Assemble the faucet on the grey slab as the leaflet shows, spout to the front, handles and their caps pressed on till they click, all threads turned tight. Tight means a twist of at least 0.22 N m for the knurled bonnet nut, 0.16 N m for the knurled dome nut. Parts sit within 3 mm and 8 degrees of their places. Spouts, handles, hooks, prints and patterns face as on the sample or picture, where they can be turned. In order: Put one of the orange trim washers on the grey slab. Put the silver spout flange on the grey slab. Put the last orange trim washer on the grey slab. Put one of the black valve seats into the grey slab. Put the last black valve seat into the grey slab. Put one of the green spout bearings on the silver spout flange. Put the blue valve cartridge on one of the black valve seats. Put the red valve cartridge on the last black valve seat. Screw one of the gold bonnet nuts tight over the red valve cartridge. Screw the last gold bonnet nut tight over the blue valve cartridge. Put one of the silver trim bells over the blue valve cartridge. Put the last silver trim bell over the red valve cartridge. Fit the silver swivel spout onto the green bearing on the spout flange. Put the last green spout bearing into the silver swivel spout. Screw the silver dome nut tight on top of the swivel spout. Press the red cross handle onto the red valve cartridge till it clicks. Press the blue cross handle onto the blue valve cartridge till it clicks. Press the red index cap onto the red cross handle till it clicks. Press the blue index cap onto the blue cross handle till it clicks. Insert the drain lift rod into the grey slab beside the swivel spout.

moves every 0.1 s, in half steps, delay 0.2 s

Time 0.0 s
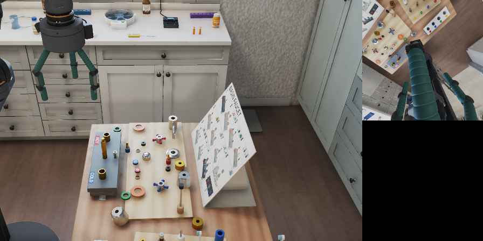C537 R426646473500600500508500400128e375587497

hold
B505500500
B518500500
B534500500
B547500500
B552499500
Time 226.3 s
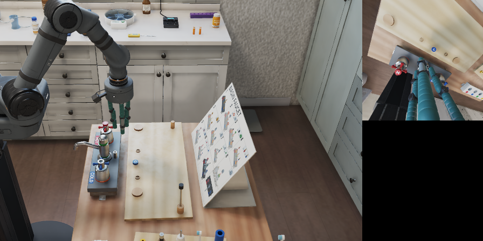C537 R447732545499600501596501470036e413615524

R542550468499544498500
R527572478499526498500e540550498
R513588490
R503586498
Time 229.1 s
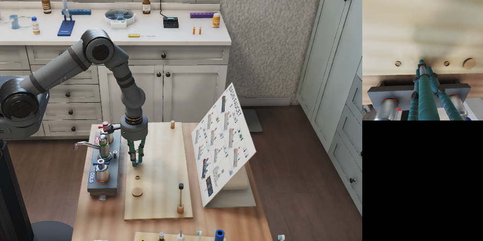C537 R459766536500600500575500434021e435639525

R500476500
R499450498
R496422497
R493406492
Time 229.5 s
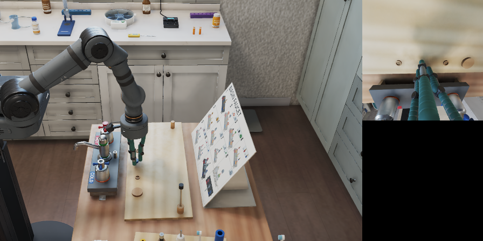C537 R459762536500600500575500434020e434638525

R478406478500506500500
R462418460501514502500
R445438442499522503500
R434456431499528503500
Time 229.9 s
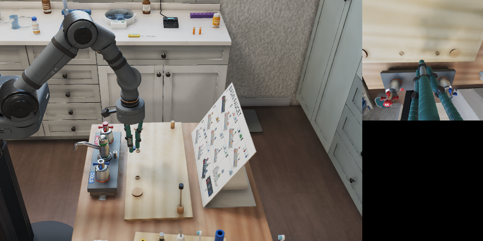C537 R456743533501600500573500432020e425624520

R430466427498530501500
R429472425499530503500
R433478432499526503500
R446488443499522503500
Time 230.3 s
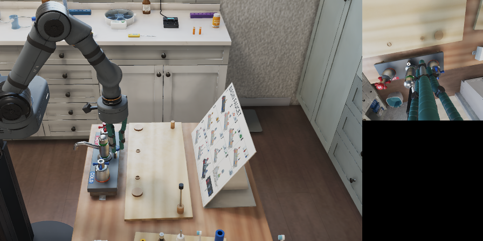C537 R442734519501600500558500419020e410614510

R466506464498514501500
R483522482498508501500
R493518495
R499508498
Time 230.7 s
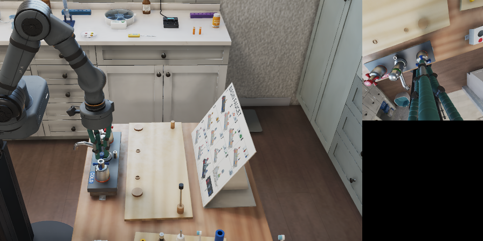C537 R432733508500600500547500412020e400610502

hold
hold
R500506500500490500500
R500512500500480500500e504508500
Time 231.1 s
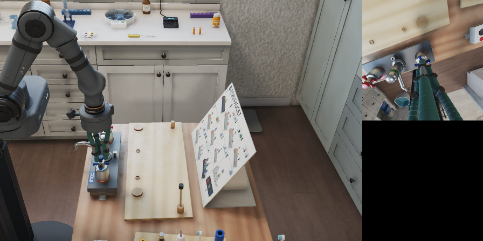C537 R432735508500600500546500411020e401611502

R500516500500484500500e507510501
R500518500e510510501
R500524500e514516501
R498526501e518516504
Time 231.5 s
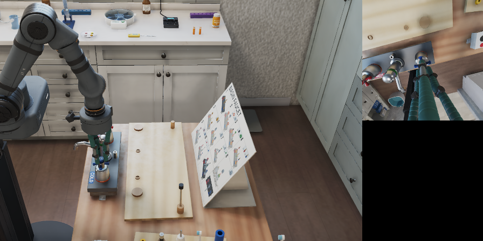C537 R432737508500600500554500416020e403612502

R500528500
hold
hold
R500512500
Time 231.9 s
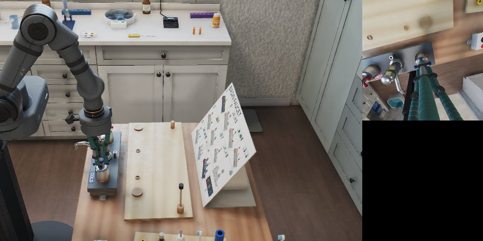C537 R432738508501600500555499416020e404613502

R500500500
R500498500
hold
hold
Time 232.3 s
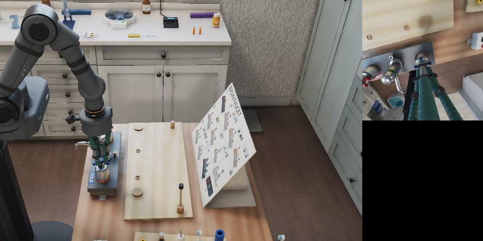C537 R432738508500600500554500416020e403613502

hold
R500500500501500502510
hold
hold
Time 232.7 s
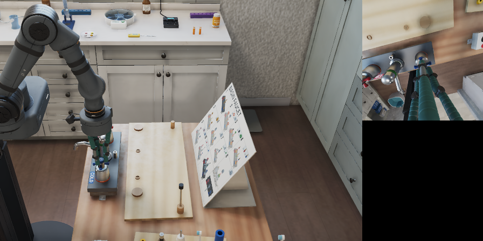C537 R432738508500600500554500416020e403613502

hold
hold
hold
R503480498
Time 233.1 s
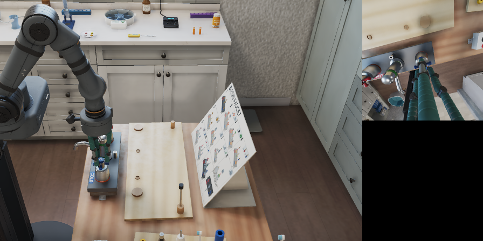C537 R432738508500600500555500416030e404613502

R511462496
R532462487
R552476478
R578490468
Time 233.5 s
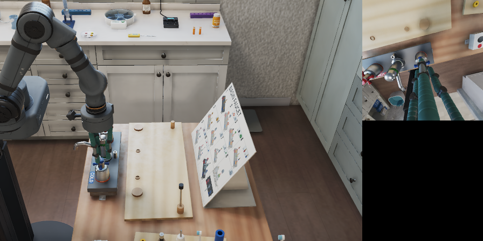C537 R434733507500600500554500416030e401611501

R595498461
R602502457
R602502457
R600500458
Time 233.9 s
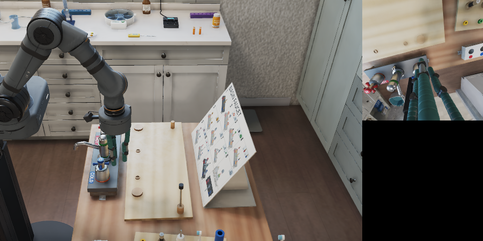C537 R451731500499600501554501416030e409614498

R600500458
R602502457
R602502457498500497500
R602502457
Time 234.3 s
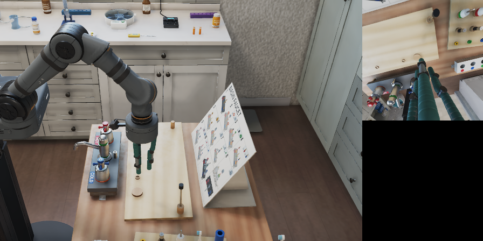C537 R473731491498600501554502416030e424622495

R600502458
R591502461
R577500469
R548500480
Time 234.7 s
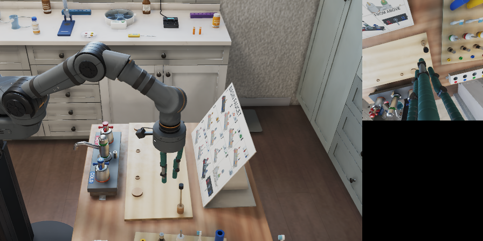C537 R494731482499600501554501416030e439635492

R523500492
hold
R502498499
hold
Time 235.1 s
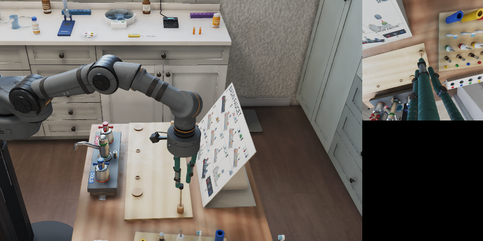C537 R503731479499600500554501416030e447644492

hold
hold
hold
R500520500
R503538501
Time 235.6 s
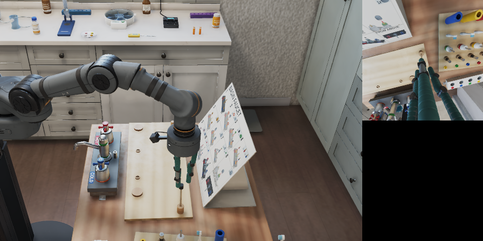C537 R503731479500600500554500416030e447644492

R503542501
R503532501
R500518500
R500504500500498500477
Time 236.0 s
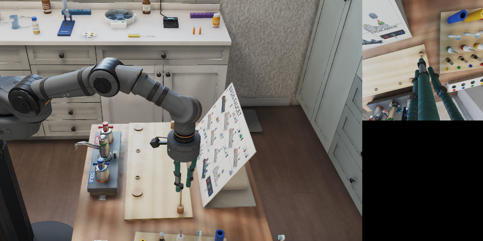C537 R503737479500600500554500416030e448647492

R500500500500500500500
R500500500500504500500
R500500500500502500500
hold
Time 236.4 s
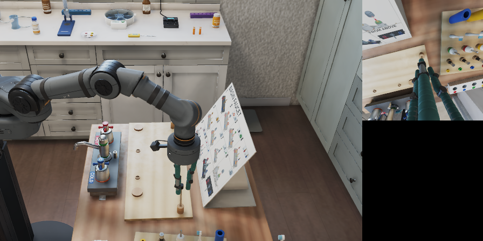C537 R503739479500600500555500416026e449648491

hold
R500476500
R499452503
R491436509500502500500
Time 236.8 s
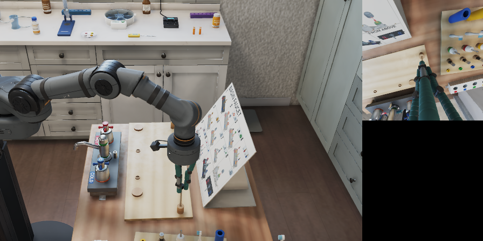C537 R503739479500600500554500416014e449648491

R478438519500506500500e472456507
R457454538500516500500
R436474554500526500500
R422484566501532502500
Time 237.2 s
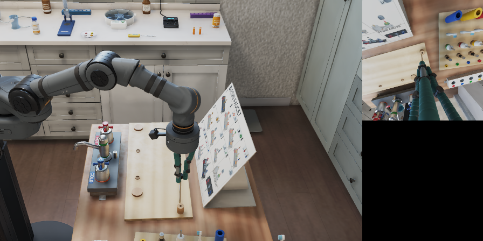C537 R501728481500600500552500415014e445640493

R419488572501534502500
R417490573501534502500
R416492572502534503500
R416490572504534503500
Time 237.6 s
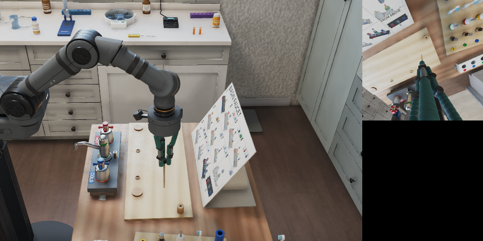C537 R486723494501600499533499405014e431626498

R417490573502534503500
R417490573501534502500
R417492573501534502500
R417492573501534502500
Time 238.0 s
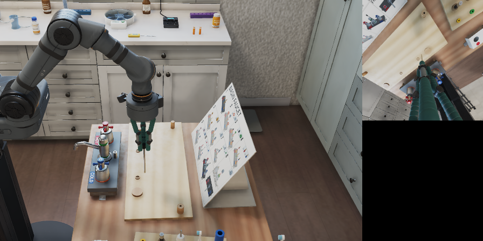C537 R468721509501600500508500400014e418616505

R419490572502534503500
R428490565502530503500
R439492555501524502500
R462496535501516502500
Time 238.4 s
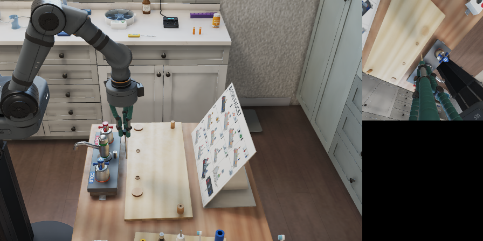C537 R450719524501600499483500401014e406609511

R484500516
R497500504
hold
hold
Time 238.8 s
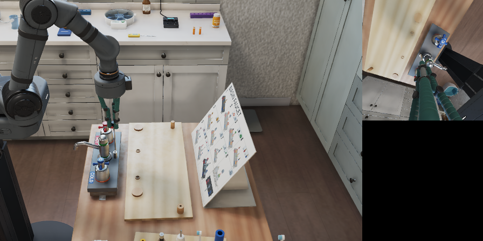C537 R441718532500600500471500404014e400607513

R500500500500502500500
hold
R500500500
hold
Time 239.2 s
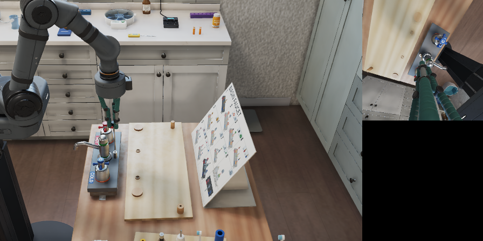C537 R441718532500600500470500404014e400607513

hold
R493508508502500499500
R488516516505500497500
R492520514
R497518506
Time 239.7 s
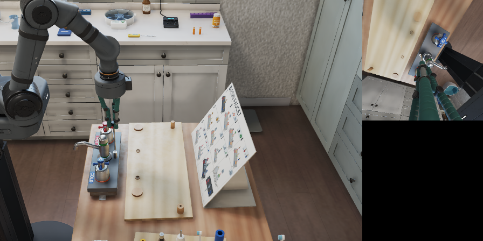C537 R441719533500600501470501405014e400607513

R500518500
R502516499
hold
hold
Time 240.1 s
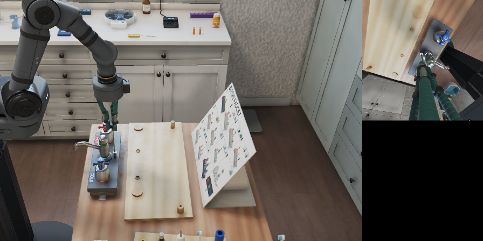C537 R439723535501600502470502405014e402607514

hold
R500514500e503510498
R500526500
R500528500
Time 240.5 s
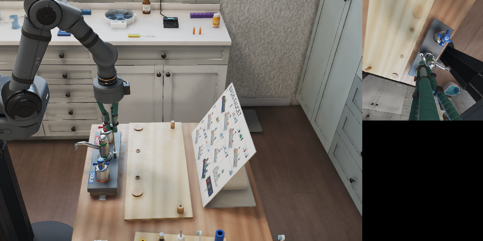C537 R439724535501600502470502405014e402608514

R500520500
R500512500
hold
hold
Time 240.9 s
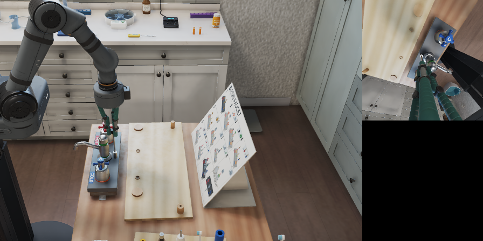C537 R440729535501600502470502405014e405610515

hold
R500500500500500500510
hold
hold
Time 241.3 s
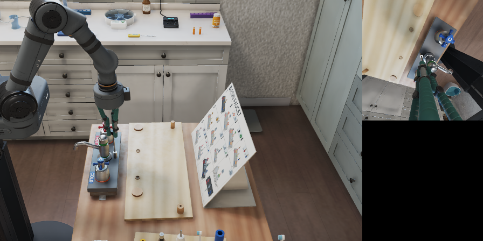C537 R439730535501600502470503405014e405611515

hold
R500498500500500500503
hold
hold
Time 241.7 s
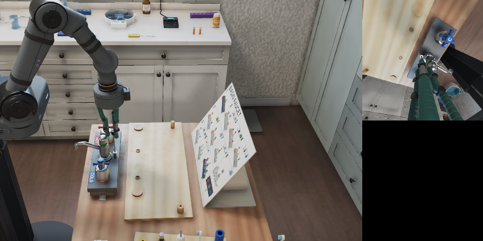C537 R439730535501600502470503405024e405611515

hold
hold
R501482502
R500462500
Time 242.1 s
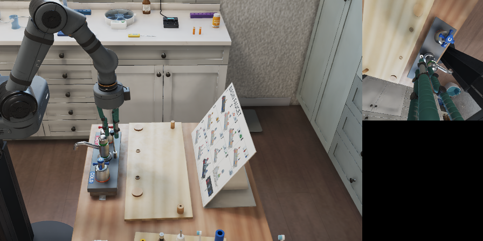C537 R439730535501600502470503405027e405611515

R504446495
R515440490
R533444477
R549454464
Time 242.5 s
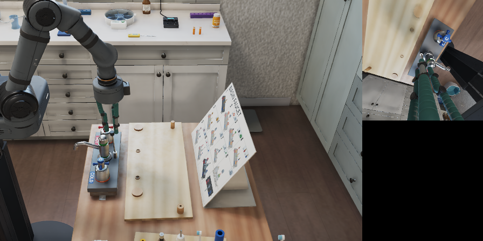C537 R440723534501600502470503405027e401608513

R562462454
R562466452
R553472459
R537480472
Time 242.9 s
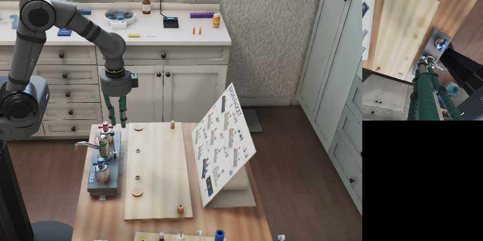C537 R449712528501600503470503405027e401607509

R520490487
hold
hold
R500500500
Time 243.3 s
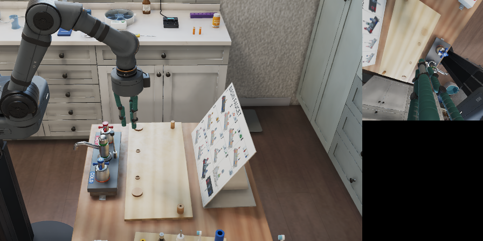C537 R458707521501600503470503405027e405608508

R500500500500500500540
R500500500500500500540
R500500500500500500540
R500500500500500500540
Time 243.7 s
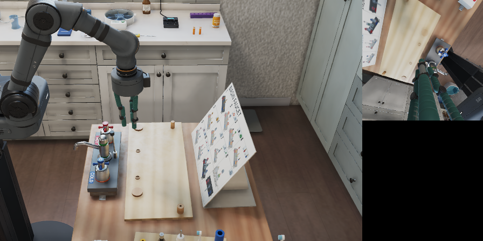C537 R458707521501600502470503405028e405608508

R500500500500500500540
R500500500500500500539
hold
hold
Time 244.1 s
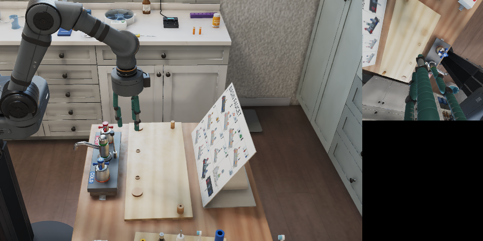C537 R458707521501600503470503405059e405608508

hold
hold
hold
hold
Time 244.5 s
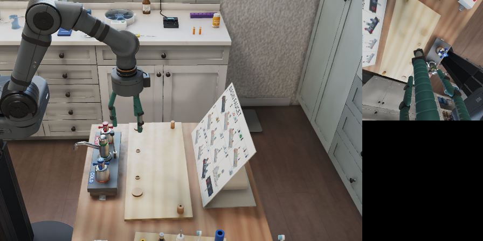C537 R458707521501600502470503405089e405608508

hold
hold
hold
hold
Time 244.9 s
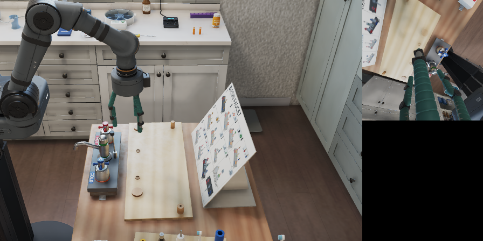C537 R458707521501600502470503405089e405608508

hold
hold
hold
hold
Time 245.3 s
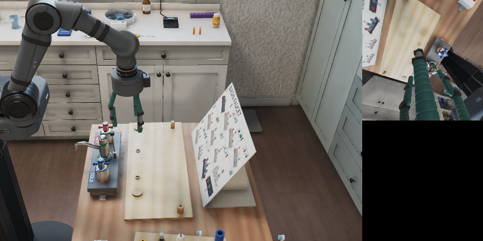C537 R458707521501600502470503405089e405608508

done
